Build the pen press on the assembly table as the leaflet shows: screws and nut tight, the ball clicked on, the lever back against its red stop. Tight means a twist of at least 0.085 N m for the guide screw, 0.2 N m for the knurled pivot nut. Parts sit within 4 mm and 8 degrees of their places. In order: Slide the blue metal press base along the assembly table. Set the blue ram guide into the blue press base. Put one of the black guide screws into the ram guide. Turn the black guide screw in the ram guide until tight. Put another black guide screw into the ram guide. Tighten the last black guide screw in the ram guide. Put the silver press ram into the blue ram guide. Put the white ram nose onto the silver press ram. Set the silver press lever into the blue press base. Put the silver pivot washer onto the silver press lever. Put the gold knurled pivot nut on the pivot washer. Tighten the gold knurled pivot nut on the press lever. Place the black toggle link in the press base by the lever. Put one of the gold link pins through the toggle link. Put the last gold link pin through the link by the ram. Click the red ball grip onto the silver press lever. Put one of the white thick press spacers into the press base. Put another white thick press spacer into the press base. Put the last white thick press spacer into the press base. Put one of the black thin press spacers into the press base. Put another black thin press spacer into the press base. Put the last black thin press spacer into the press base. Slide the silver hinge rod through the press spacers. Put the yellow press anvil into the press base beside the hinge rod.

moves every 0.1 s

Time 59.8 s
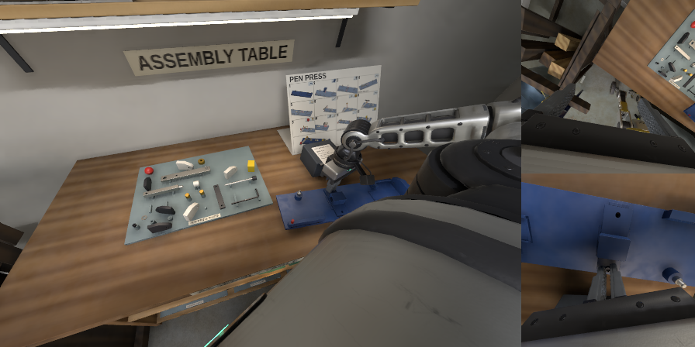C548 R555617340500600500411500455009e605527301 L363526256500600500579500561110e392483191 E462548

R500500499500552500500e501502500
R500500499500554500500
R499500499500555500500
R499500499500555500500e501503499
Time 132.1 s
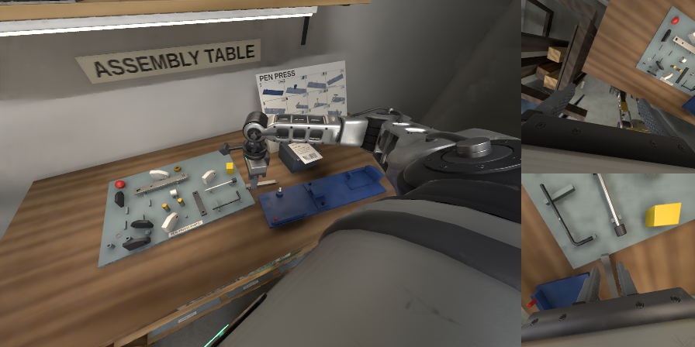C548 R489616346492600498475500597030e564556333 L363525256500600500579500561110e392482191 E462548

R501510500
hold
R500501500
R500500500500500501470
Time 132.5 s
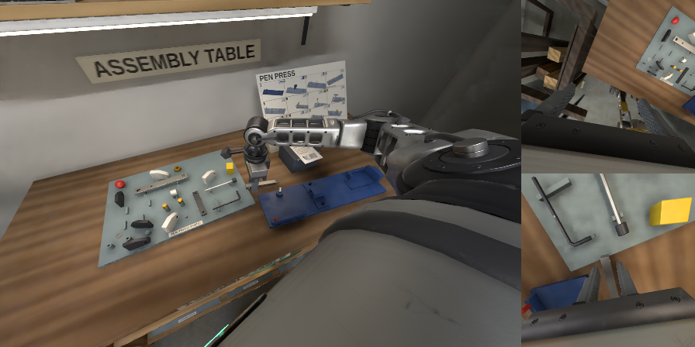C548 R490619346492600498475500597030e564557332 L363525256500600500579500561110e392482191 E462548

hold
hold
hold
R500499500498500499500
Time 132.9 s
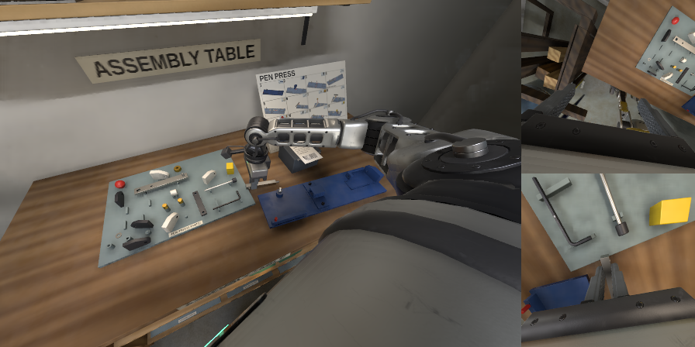C548 R490619346491600498475500597013e565556332 L363525256500600500579500561110e392482191 E462548

R499497500492499498500
R498495501486498496500
R499496501483498495500
R499498501483498495500
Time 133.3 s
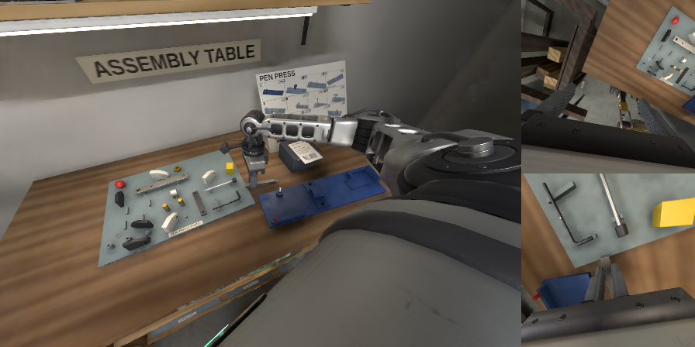C548 R489618346496598479473519594013e559557334 L363525256500600500579500561110e392482191 E462548

R498498501483498495500
R498498501483497495500
R499499501484497495500
R499499501484498494500
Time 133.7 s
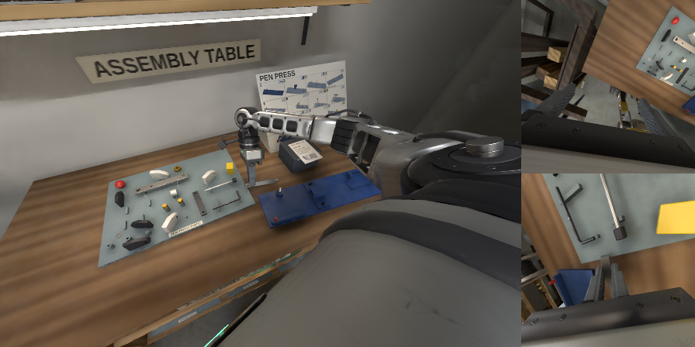C548 R489617347504589454472545585013e548559336 L363525256500600500579500561110e392482191 E462548

R499499501483498494500
R499500502484498495500e466498502
R499501501491499497500
R500501501
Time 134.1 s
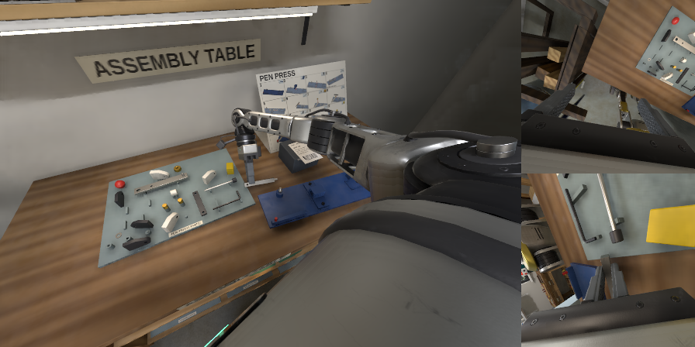C548 R488617347511576437474564572013e536559336 L363526256500600500579500561110e392482191 E462548

R501502500500500500500
R501503500
hold
hold
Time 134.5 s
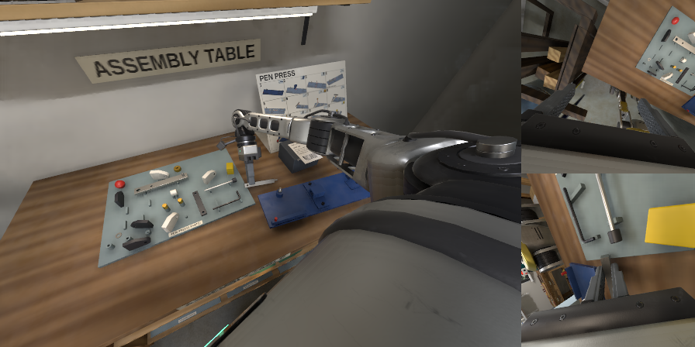C548 R488618347511576436473564572013e535559336 L363525256500600500579500561110e392482191 E462548

hold
R500500500500500500510
R500500500500500500506
hold
hold
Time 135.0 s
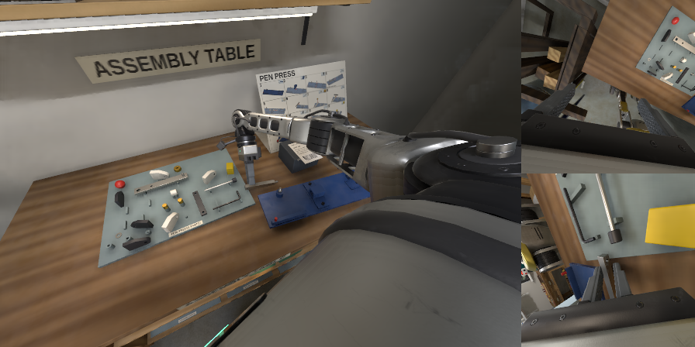C548 R488618347511576436473564572019e535559336 L363525256500600500579500561110e392482191 E462548

R499500502
R498500504
R498500506
R498500506
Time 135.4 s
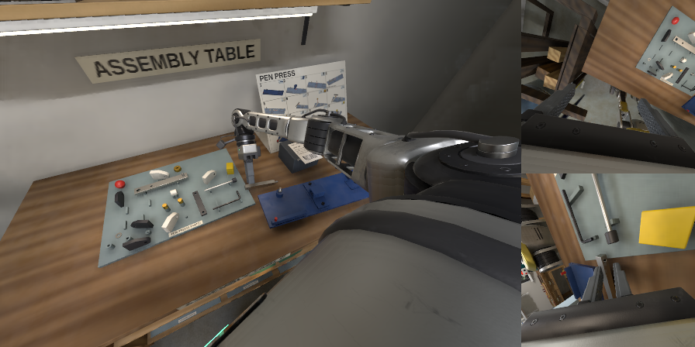C548 R488618349511576436474564572019e533559336 L363525256500600500579500561110e392482191 E462548

R498496507
R498490508
R498488507504500501519
R499490503510501503500e524491505
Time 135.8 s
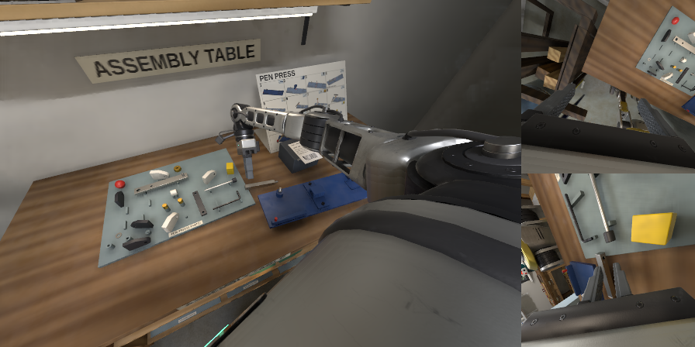C548 R487615352511578438473562574025e532557337 L363525256500600500579500561110e392482191 E462548

R500492500515502504500
R499494496517502505500
R499496495517501506500
R499496496517501506500
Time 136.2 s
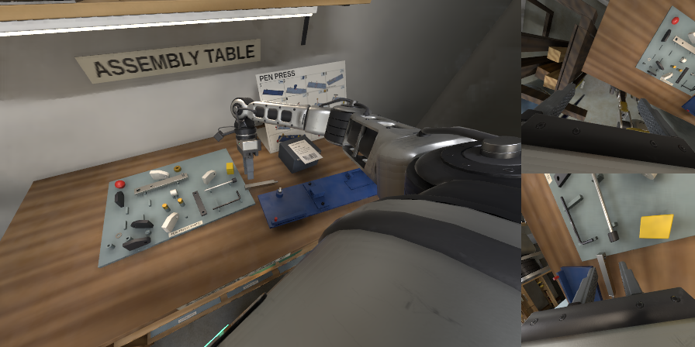C548 R487612351503591459471540587038e547554338 L363526256500600500579500561110e392482191 E462548

R499496496517502505500
R499495496517502505500
R499495496517502505500
R499495496517502505500
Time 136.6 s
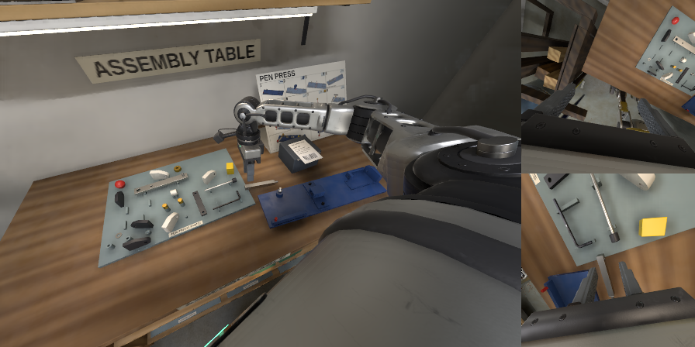C548 R486610349495599485472513595038e558551337 L363526256500600500579500561110e392482191 E462548

R499496497513501504500
R500498498506500502500
hold
hold
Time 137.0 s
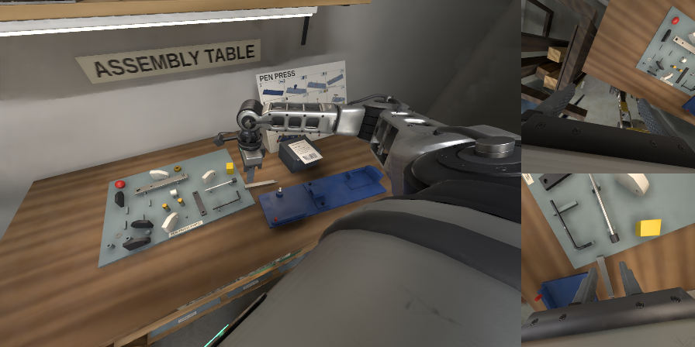C548 R486609348491600498473500596038e561550336 L363526256500600500579500561110e392482191 E462548

hold
R503509497500500500492
R507518493500499500500
R507519493
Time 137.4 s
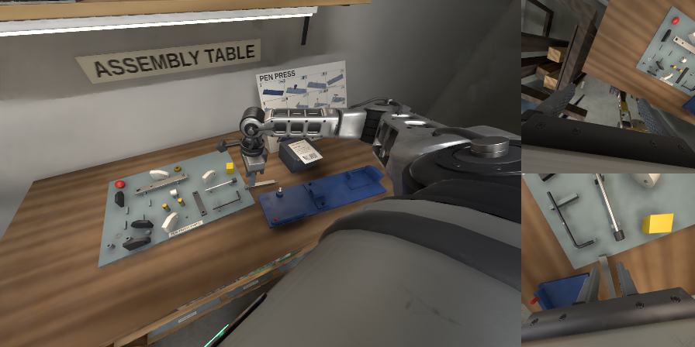C548 R488614347492600497472500596030e563551335 L363525256500600500579500561110e392482191 E462548

R504516495
R502514497
R501511499
hold
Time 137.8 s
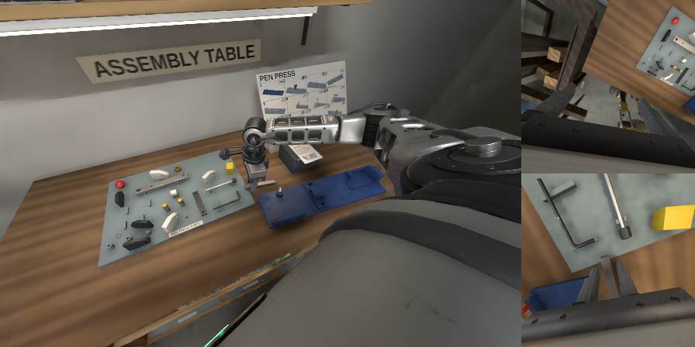C548 R489619345492600497472500596030e563553334 L363525256500600500579500561110e392482191 E462548

R500501500
R499500500500500501470
hold
hold
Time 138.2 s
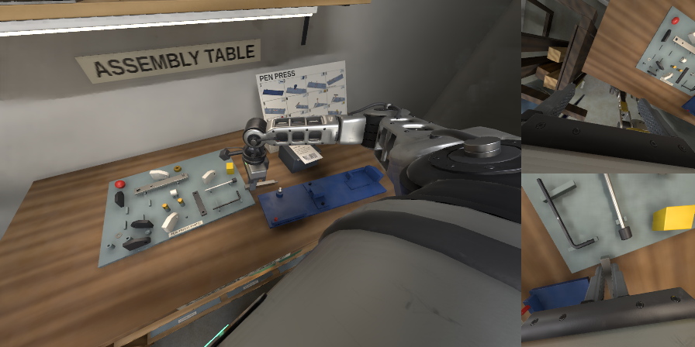C548 R489619346491600497472500596013e564553334 L363525256500600500579500561110e392482191 E462548

hold
R500499500499500499500
R501497500493501498500
R500495500486501497500
R500496500484502497500
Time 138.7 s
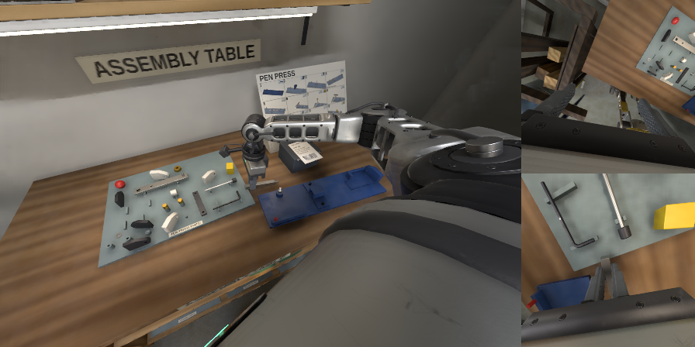C548 R489618345493599487473511596013e561554335 L363525256500600500579500561110e392482191 E462548

R500498500484502497500
R501497500484502496500
R500497500484502496500
R500499500484502497500
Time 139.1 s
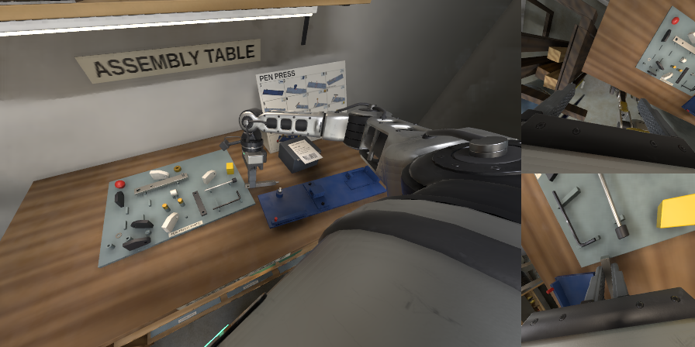C548 R489617345497593462477536590013e555555336 L363525256500600500579500561110e392482191 E462548

R500500499484502497500
R501499499484501496500
R501499500484501496500
R500500500484502496500
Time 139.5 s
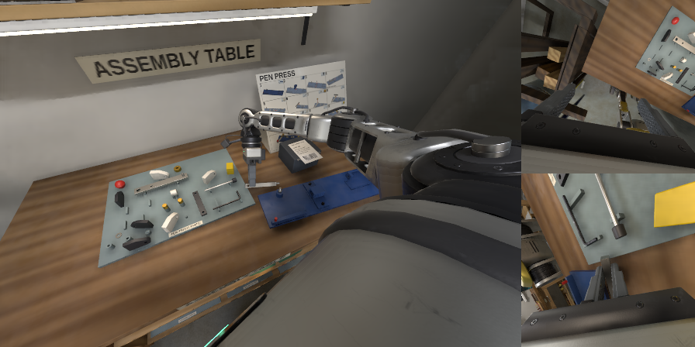C548 R489617345500580440482559579013e546558336 L363525256500600500579500561110e392482191 E462548

R500500500484502496500
R500500500484502497500
R500500499485502497500
R501501499491501498500
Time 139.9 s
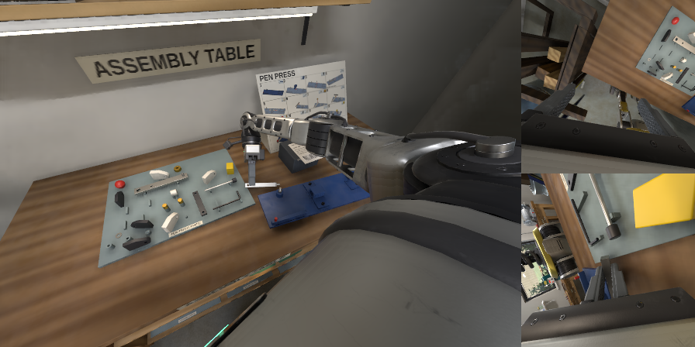C548 R489617345501563422487577562013e533560336 L363525256500600500579500561110e392482191 E462548

R501502500
R501503500500500499500
R500503500
hold
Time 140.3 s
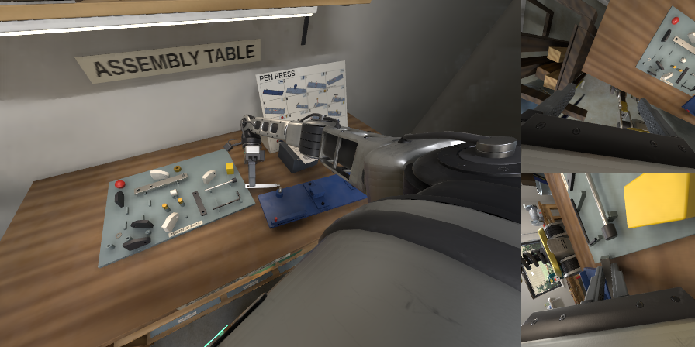C548 R489619345502561421488579560013e531561335 L363525256500600500579500561110e392482191 E462548

hold
hold
R500501500500500500510
R500501500500500500504
hold
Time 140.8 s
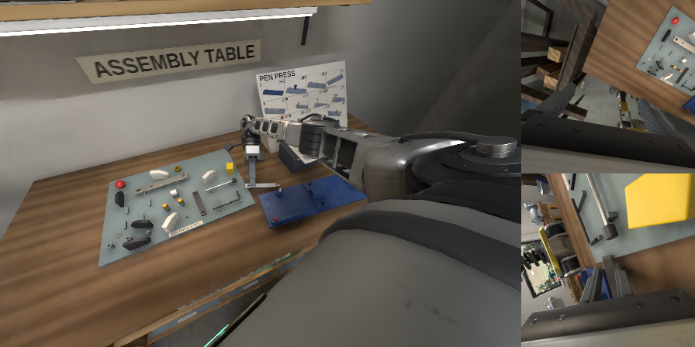C548 R489618345502561421487579560017e530561335 L363525256500600500579500561110e392482191 E462548

hold
R500501501
R500500503
R499498505
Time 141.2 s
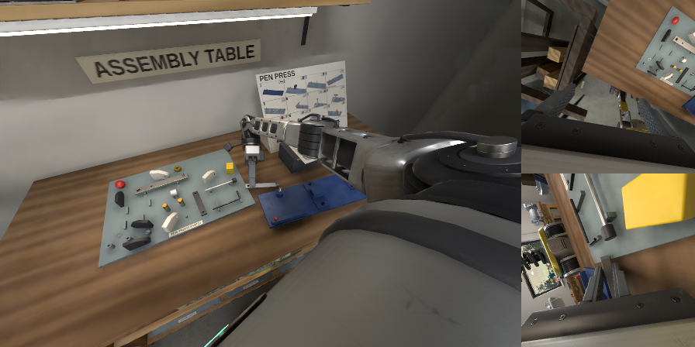C548 R489619345502561421488579560017e529561335 L363526256500600500579500561110e392482191 E462548

R499496507
R499493507
R500491507504501501500
R499491506509501501521
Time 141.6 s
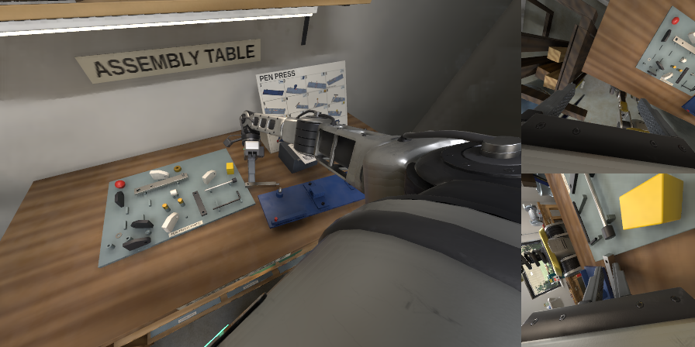C548 R489616348501563422488577563017e529559336 L363526256500600500579500561110e392482191 E462548

R500493503514501501500
R499496499517501502500
R499497497517502502500
R499496497517502502500
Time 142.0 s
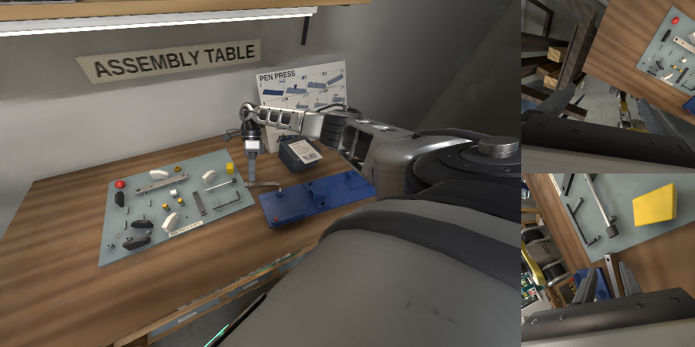C548 R488614349498580440488560579038e544556337 L363525256500600500579500561110e392482191 E462548

R499496498517502502500
R499496498517502502500
R499496498518501502500
R499496498518501501500
